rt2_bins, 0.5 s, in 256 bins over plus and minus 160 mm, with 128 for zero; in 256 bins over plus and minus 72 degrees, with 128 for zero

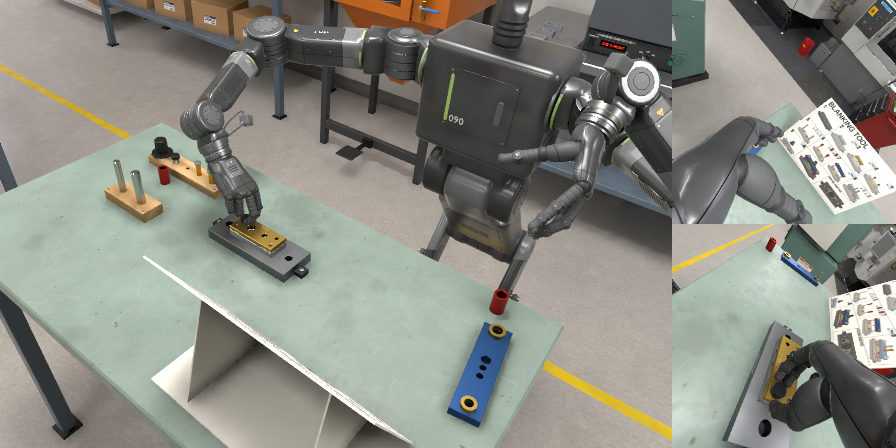R 443 -337 69, 0 0 -100, 12 99 0, 24, tips 15 27 124, 24 66 126, 6 66 125, -10 40 66, -21 39 59. L 404 214 370, 57 -68 -47, -55 -73 40, 96, tips 15 12 123, 21 -106 124, 4 -106 125, -13 -107 122, -28 -104 102. Base. Camera 1087 369 816, -63 -45 -63, -61 79 5

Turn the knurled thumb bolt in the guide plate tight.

0 128 129 127 128 128 231 190 128 128 128 128 128 128 128 128 128 128 128 128 128 128 128 129 128 128 128 128 128 0 128 128 128 128 128 128 128 128 128 128 128 128 128 128 128 128 128 128
